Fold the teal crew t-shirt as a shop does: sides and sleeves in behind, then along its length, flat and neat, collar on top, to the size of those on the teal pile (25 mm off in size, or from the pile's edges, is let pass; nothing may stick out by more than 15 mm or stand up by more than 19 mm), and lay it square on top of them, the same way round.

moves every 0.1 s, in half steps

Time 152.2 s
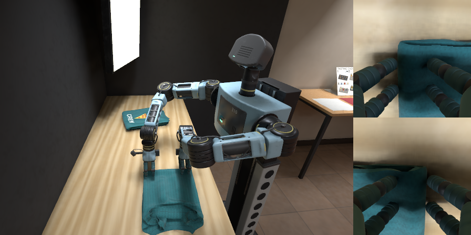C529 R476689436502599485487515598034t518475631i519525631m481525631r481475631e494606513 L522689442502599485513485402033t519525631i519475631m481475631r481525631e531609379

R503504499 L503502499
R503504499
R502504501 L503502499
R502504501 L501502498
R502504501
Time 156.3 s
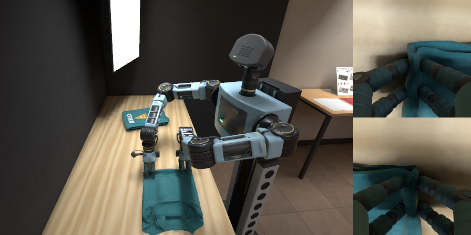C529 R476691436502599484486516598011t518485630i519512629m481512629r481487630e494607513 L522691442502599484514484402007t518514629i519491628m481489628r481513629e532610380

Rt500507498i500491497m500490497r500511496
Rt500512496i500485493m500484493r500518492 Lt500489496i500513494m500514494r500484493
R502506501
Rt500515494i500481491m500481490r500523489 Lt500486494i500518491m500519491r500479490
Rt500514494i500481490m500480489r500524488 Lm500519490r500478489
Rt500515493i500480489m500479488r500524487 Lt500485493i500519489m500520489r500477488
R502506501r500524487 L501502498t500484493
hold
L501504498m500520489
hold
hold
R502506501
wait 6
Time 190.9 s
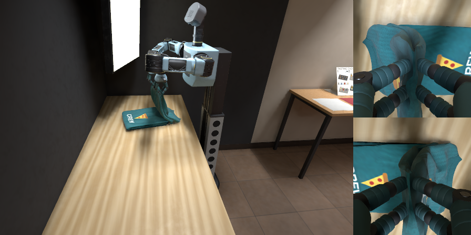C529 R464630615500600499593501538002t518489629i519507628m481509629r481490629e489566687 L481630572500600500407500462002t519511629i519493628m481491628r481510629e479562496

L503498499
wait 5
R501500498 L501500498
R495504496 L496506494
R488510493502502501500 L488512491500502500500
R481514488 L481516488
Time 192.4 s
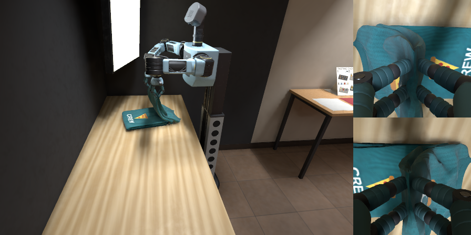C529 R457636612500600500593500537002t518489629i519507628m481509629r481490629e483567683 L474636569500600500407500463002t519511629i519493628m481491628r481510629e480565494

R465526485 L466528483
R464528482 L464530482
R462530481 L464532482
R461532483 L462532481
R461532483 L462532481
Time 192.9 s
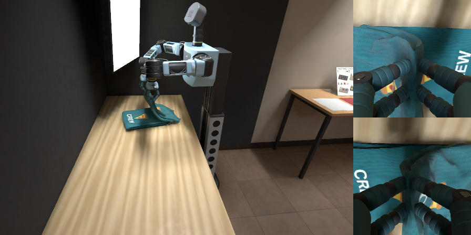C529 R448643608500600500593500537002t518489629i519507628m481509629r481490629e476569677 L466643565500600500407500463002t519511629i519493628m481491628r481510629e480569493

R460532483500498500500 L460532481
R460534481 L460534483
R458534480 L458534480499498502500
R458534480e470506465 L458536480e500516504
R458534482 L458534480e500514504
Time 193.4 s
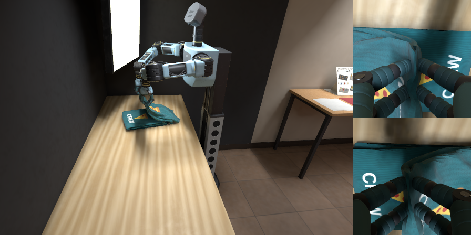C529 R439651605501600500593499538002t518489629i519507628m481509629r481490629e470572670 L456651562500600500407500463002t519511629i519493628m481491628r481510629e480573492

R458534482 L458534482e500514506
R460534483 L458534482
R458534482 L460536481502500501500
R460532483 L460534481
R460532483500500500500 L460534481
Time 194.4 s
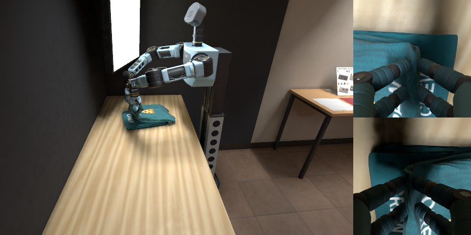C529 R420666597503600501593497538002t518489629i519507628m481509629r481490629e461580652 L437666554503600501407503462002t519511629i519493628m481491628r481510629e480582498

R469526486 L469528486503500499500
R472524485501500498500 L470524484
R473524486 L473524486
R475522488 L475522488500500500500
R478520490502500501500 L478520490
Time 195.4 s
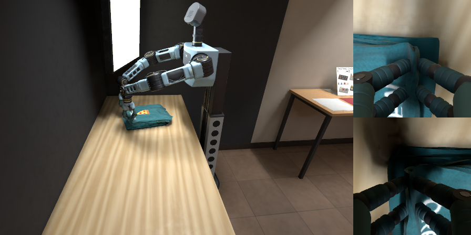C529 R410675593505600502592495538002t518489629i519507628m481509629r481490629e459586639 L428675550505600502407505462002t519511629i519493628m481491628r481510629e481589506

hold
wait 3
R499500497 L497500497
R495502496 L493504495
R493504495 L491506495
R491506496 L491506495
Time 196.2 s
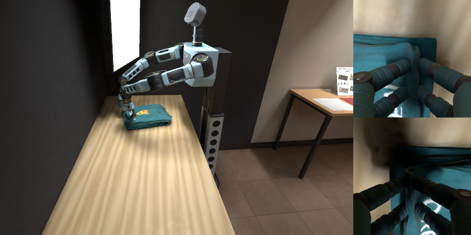C529 R409675593505600502592495538002t518489629i519507628m481509629r481490629e459587637 L427675550505600502407505462002t519511629i519493628m481491628r481510629e481590507

R491506496499502502500 L492506493
R491506495 L492506493
R491506495 L491506495
R491506496 L491506495
R491506496 L489506494
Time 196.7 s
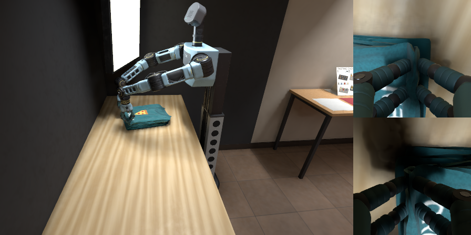C529 R407677592505600502593495537002t518489629i519507628m481509629r481490629e459589633 L424677549505600502407505463002t519511629i519493628m481491628r481510629e481591510

R493504497 L491506495
R495502496
hold
hold
L503498497
hold
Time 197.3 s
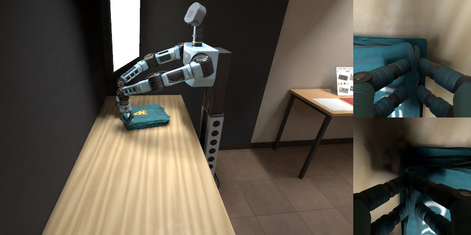C529 R405678591505600502593495537002t518489629i519507628m481509629r481490629e459590631 L423678548505600502407505462002t519511629i519493628m481491628r481510629e482592513

hold
R502500501 L503498499
Rt500513494i500483491m500480489r500521489 L501498498501502503500t500486494i500519490m500519490r500480489
R500500500499498502500t500511496i500486493m500483491r500518491 Lt500489495i500515492m500516492r500483492
R501500498t500510496i500487494m500484492r500517492 L501500496499500502500t500490496i500514493m500514493r500485493
R501500498t500507498i500492497m500489495r500512495 L501500496499500502500t500493497i500509496m500510496r500489495
R501500498501500503500t500499500i500503501m500500499r500501499 L501500498t500501500i500498500m500499500r500500499
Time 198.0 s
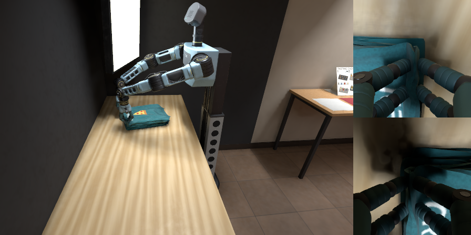C529 R405678591504600501593496538003t518489629i519507628m481509629r481490630e459590631 L422678548504600502407504463003t519512629i519492628m481491628r481510629e482592513

R499498497t500494502i500510503m500508502r500493501 L497498497499500504500t500506501i500491502m500492502r500507501
R495498496499500504500t500492501i500513503m500510502r500490501 L495498496t500508502i500488503m500490503r500509502
R493498495498500506500t501492502i500512503m500510502r500490502 L496498494498500506500t500508501i500488502m500490502r500509501
R493498495t501494500m500508501r500493501 L495498496m500492501r500507501
R495498496499500504500t500497500i500504500m500504500r500497500 L495498496498500506500i500496500m500496500r500504500
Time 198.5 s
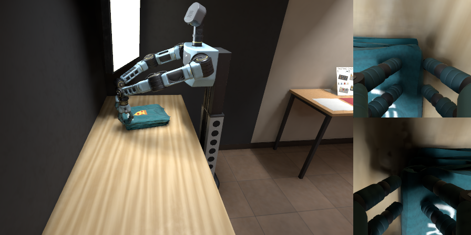C529 R403678591501600501593499538025t519479631i519521631m481520631r481479631e459590630 L420678547501600501407501463025t519521631i519479631m481479631r481520631e482592513

R495498496499500504500t500498500i500503500m500503500r500497500 L493498495t500502500i500497500m500497500r500503500
R494498498498500506500 L495498496499500504500
R493498497t500498500 L495498496499500504500
R491496496498500506500t500499500 L492496493498500506500
R489496494498500506500t500499500m500501500 L490496492498500506500t500501500
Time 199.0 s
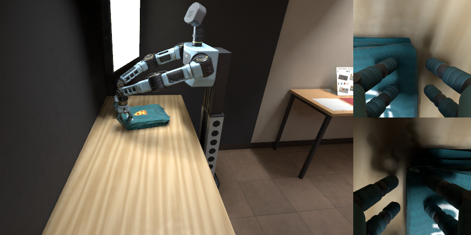C529 R401678590498600500593502538030t519477631i519523631m481523631r481477631e459590629 L418678547498600499407498463030t519523631i519477631m481477631r481523631e482592514

R488496491498500506500 L488496491498500506500
R488496493498500506500i500501500r500499500 L488496491498500506500m500499500r500501500
R488496493498500506500 L488496493498500506500
R488496493498500506500t500499500m500501500 L488496493498500506500t500501500i500499500
R486496492498500506500 L488496493498500506500
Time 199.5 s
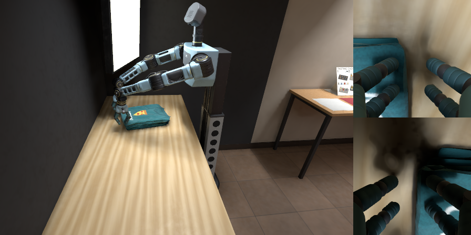C529 R397678588494600498592506538031t519476631i519524631m481524631r481476631e459591627 L414678545495600498407494463031t519524631i519476631m481476631r481524631e482593517

R488494493498500506500t500499500i500501500r500499500 L488494491498500506500m500499500r500501500
R495478496 L496478494i500499500
R502460501t500499500m500501500r500499500 L504460495t500501500i500499500m500499500r500501500e487470461
R507446505 L510446495499500502500r500501500
R510442508t500496500i500504500m500504500r500496500 L514442497t500504500i500496500m500496500r500504500
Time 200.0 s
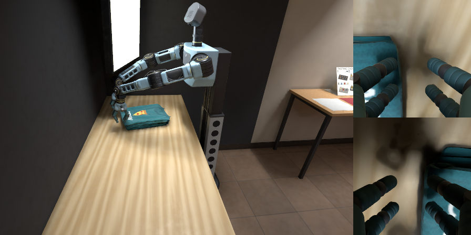C529 R395673588492600497592509538034t519475631i519525631m481525631r481475631e458587629 L413673544492600497407491463033t519525631i519475631m481475631r481525631e480588513

R522440515m500504500 L528440500i500496500
R534440524501500498500t500495500i500505500m500505500r500495500 L542440503503500499500t500505500i500494500m500495500r500506500
R542440529501500496500t500495500i500505500m500505500r500495500 L554440503501500496500t500505500i500495500m500495500r500505500
R506496500500500500500t500495500i500505500m500505500r500495500 L502500501500500500500t500505500i500494500m500495500r500506500
Rt500494500i500506500m500506500r500494500 Lt500506500i500494500m500494500r500506500
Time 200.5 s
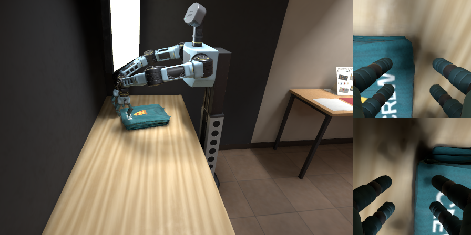C529 R398667589493600498592508538046t519468631i519531631m481531631r481469631e458583636 L418662544492600497407491463047t519532631i519469631m481469631r481531631e479580500

Rm500505500r500495500
hold
hold
R511502500 L513500499
R520510497 L524502498500500500500
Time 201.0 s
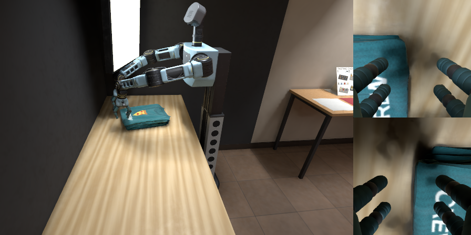C529 R399667589492600497592508538055t519464631i519535631m481535631r481465631e458583637 L416666544492600497407491463055t519536631i519465631m481465631r481536631e479583504

R529516496501502498500 L531504497501500498500
R533516498i500501500 L536504496501500496500
R535514498501502496500 L538502495
R538510502t500498500i500503500m500502500r500498500 L541500499501500496500t500501500i500498500m500498500r500502500
R541502505500500496500 L542496501501500496500e502490477
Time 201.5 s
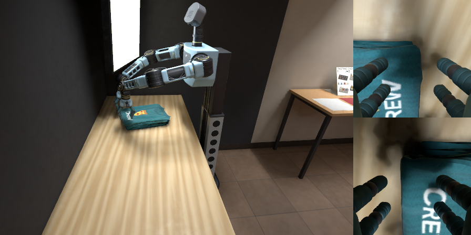C529 R405670589494600498593506537056t519464631i519536631m481536631r481464631e459584640 L423666544493600497407493463055t519536631i519464631m481464631r481536631e480582498

R545496511t500496500i500504500m500504500r500496500 L544494504501500496500t500503500i500497500m500497500r500503500e501488479
R548490514501500496500 L544486508501500496500m500497500
R549488518501500496500t500496500i500504500m500505500r500495500 L546480509501500496500t500504500i500496500m500496500r500504500
R550484521501500496500 L548472510501500496500
R549482523501500496500t500496500i500505500m500505500r500495500 L546468509501500496500t500504500i500496500m500496500r500504500
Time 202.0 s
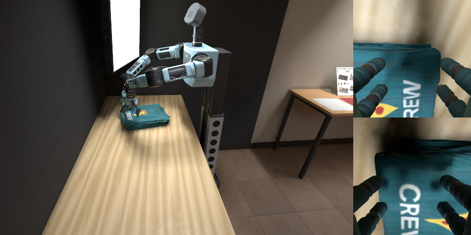C529 R415669592496600498593504537066t519459631i519541631m481541631r481459631e460582648 L432664546495600498407495463064t519540631i519460631m481460631r481540631e481579492

R549480523501500496500 L546466509501500496500i500497500r500503500
R547478522501500496500t500495500i500505500m500505500r500495500 L546466509501500496500t500504500i500495500m500495500r500505500
R545474521501500496500 L547464507501500496500
R545470521t500495500i500505500m500505500r500495500 L548464508t500505500i500494500m500495500r500505500
R543466521 L547464507i500496500m500496500r500504500e504478484
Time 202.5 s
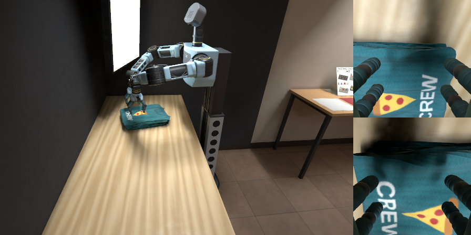C529 R425664597498600499593502537077t519453631i519546632m481546631r481454631e463578658 L442656548497600499407497463074t519545631i519455631m481455631r481545631e482575487

R543464521501500498500t500496500i500505500m500505500r500495500 L547464507501500498500t500505500i500495500m500495500r500505500e502474488
R542460518 L545464506
R542460518t500496500i500505500m500505500r500495500 L545462504t500505500i500495500m500495500r500505500
R540460517501500498500 L543462506501500496500
R540462519501500496500t500495500i500506500m500505500r500495500 L543464506t500505500i500495500m500494500r500506500
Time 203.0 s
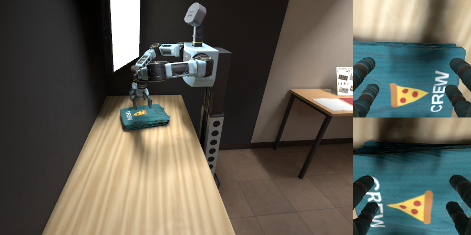C529 R434656602498600499593502537088t519448631i519552632m481552632r481448632e468574666 L452648549498600500407498463087t519552631i519449631m481449631r481551631e483569483

R538464519 L541466505i500496500r500504500
R539466517t500494500i500506500m500506500r500494500 L538464506t500506500i500494500m500494500r500506500
R537468516 L536466505r500505500
R535468515t500494500i500505500m500506500r500494500 L536466507t500506500i500494500m500494500r500506500
R533470515 L534468506i500495500r500505500
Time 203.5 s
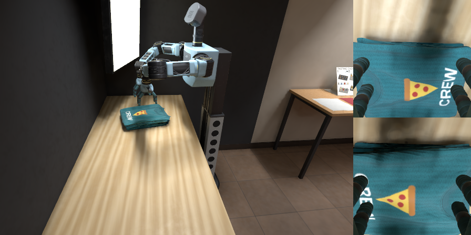C529 R442648606499600500593501537103t519440631i519559632m481559631r481441631e473571673 L460640551499600500407499463101t519559631i519442631m481442632r481559631e485566481

R533472515t500496500i500505500m500505500r500495500e516484519 L532470506t500505500i500494500m500494500r500505500
R532474512 L529472507
R528476511t500497500i500504500m500504500r500496500 L526474505t499504500i500496500m500496500r500504500
R526478510 L524476505
R521482508 L520480503
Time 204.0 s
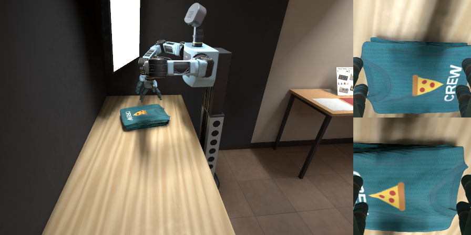C529 R448643609500600500593501537112t519435631i519565631m481566631r481434631e477568677 L466634553499600500407499463112t518566631i519435631m481435631r481565631e485563480

R515488506 L515486501m500499500
hold
hold
L503500499
hold
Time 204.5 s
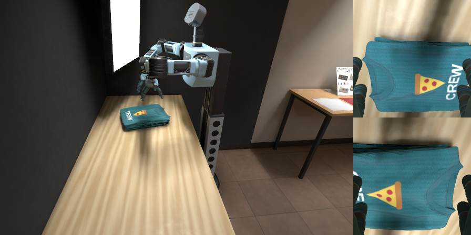C529 R450641610500600500593500537112t519434631i519566631m481566631r481434631e478568679 L467633553499600500407499463112t518566631i519434631m481434631r481566631e485562480

hold
hold
R504502506t500502501i500496501m500496501r500504501 L509506499t500497501i500503501m500504501r500496501
R506506513t500507502i500488503m500488503r500512503 L514512497t500492502i500511503m500512503r500488503e500498500
R507512520t500504500i500496500m500495500r500505500 L520518497t500495500i500504500m500505500r500495500
R509514523t500508499i500493499m500492499r500508499 L525520497t500492499i500508499m500508499r500492499
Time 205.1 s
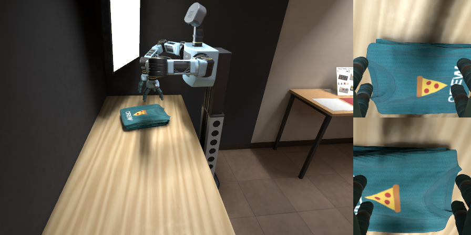C529 R450643612500600500593500537103t519440632i519559633m481559633r481441633e480568680 L469635553499600500407499463103t518560632i519441633m481441633r481559633e485562480

R509516527t500501500i500498500m500498500r500502500 L527524495t500499498i500502498m500500498r500500498
R510516530t500508501i500487502m500487502r500513502 L529528496t500493499i500506499m500506499r500493499
R511518534t500507499i500494499m500494499r500506499 L532530495t500497501i500503501m500503501r500496501
R513520535t500501500i500499500m500499500r500501500 L534532496t500490502i500512502m500513502r500486502
R512522537t500506500i500491500m500490500r500510500 L534532494t500491500i500508500m500508500r500492500
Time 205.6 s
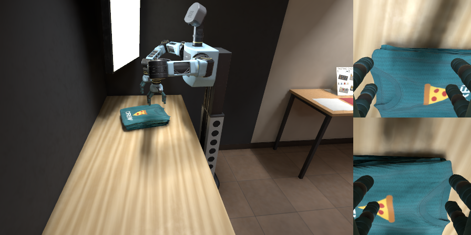C529 R452647620500600500593500537089t519446632i519552633m481551633r481449633e485570684 L476642552499600500407499463085t518551632i519449633m481450633r481549633e485565479

R512522537t500506499i500497498m500496498r500504498 L534534496t500491499i500508499m500508499r500492499
R512522537t500508499i500494498m500494498r500506498 L536534496t500492498i500506498m500506498r500493498
R512522537t500508499i500495498m500495498r500505498 L536534496t500490499i500508499m500508499r500491499
R512520537t500510499i500491499m500490499r500510499 L536534495t500489500i500510499m500510499r500490499
R510520536t500511500i500489500m500489500r500511500 L534532494t500490500i500512500m500511500r500491500
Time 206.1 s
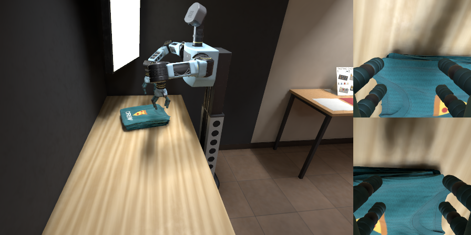C529 R454652628500600500593500537065t519460631i519541631m481540631r481460631e492571688 L483649552499600500407499463058t518536631i519461631m481461631r481537631e485569479

R511520534t500511500i500488500m500488500r500512500 L532530495t500495500i500512500m500512500r500495500
R509518531t500512500i500488500m500488500r500512500 L532530495t500495500i500509500m500509500r500490500
R509516531t500508500m500492500r500508500 L529528496t500495500i500505500m500505500r500495500
R508516529t500506499i500491499m500491499r500509499 L527526495499500497500t500490500i500505500m500505500r500490500
R510514525t500504500i500496500m500496500r500504500 L525522497t500495500i500505500m500505500r500495500
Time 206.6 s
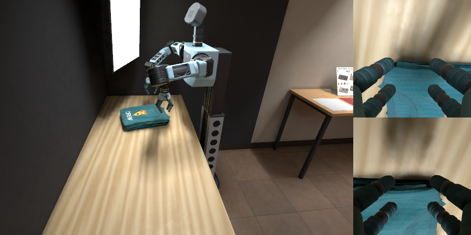C529 R455656635500600500593500537037t519473631i519527631m481526631r481474631e498572691 L489656551500600500407500463037t518526631i519472631m481472631r481527631e485573480

R507512520t500505500i500495500m500495500r500505500 L521518495t500495500i500505500m500505500r500495500
Rt500501500i500498500m500498500r500502500 L514512497t500499500i500502500m500502500r500498500
R503502503t500508498i500486497m500487497r500513497 Lt500494499i500509498m500509498r500491498
Rt500502500i500497500m500498500r500502500 Lt501500500i500501500m500501500r500499500
Rt500506499i500492498m500492498r500508498 Lt500495499i500509498m500509498r500492498
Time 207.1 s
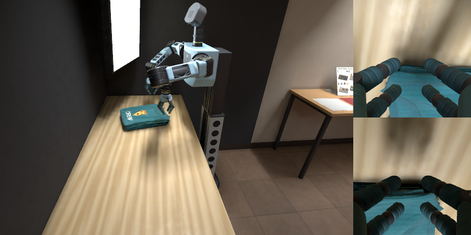C529 R456658637500600500593500537023t519480630i519519630m481518630r481482630e500572692 L491658551500600500407500463026t519521631i519479631m481479631r481520630e485575480

R503498499t500498501i500504501m500504501r500496501 Lt500501501i500499501m500499501r500502501
hold
R503508499e498508499 L503508499m500497501e499504502
R503524499e496524499 L503524499t500501500e499518502
R503544499e494536498 L503544499i500499500e499536502
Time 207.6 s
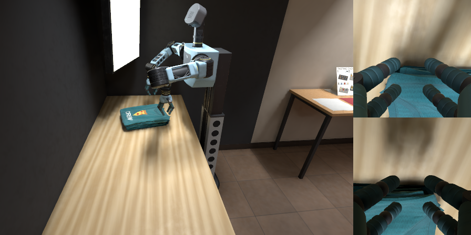C529 R456661638500600500593500537027t519478631i519522631m481521631r481479631e500573692 L491660551500600500407500463027t519522631i519479631m481478631r481522631e485576480

R501548498e494540498 L503548499e499544502
R501544498e494540498 L503546499e500542500
R503538499e498538499 L501538498e501538498
R503536499e498538499 L501536498e501536498
R503534499e498536499 L503534499e498536499
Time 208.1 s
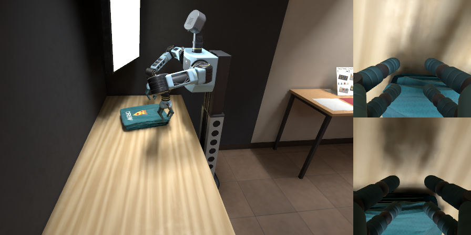C529 R456670638500600500593500537027t519478631i519522631m481521631r481479631e499582692 L491670551501600500407500463027t519522631i519478631m481478631r481522631e485585480

R503536499e498542499 L503538499e501540498
R503530499e504544501 L503534499e501538498
R503520499e504532501 Le501526496
hold
hold
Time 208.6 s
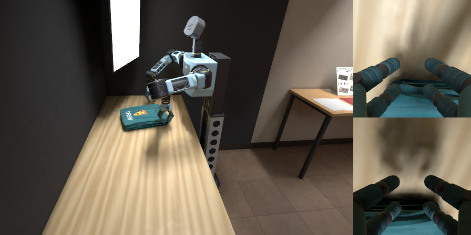C529 R456675638500600500593500537028t519478631i519522631m481521631r481479631e500589692 L491675551500600500407500463027t519522631i519478631m481478631r481522631e485592480

hold
hold
R505508498t500501500i500499500m500499500r500501500 L503510499t500499500i500502500m500502500r500498500
R508518497t500505498i500493498m500493498r500507498 L504520500t500495499i500508498m500508498r500493498
R510526495500498500500t500503500i500497500m500497500r500503500 L506528500t500497500i500503500m500503500r500497500
R510528495t500505499i500493498m500493498r500507498 L506528502501500503500t500495499i500508498m500508498r500492498
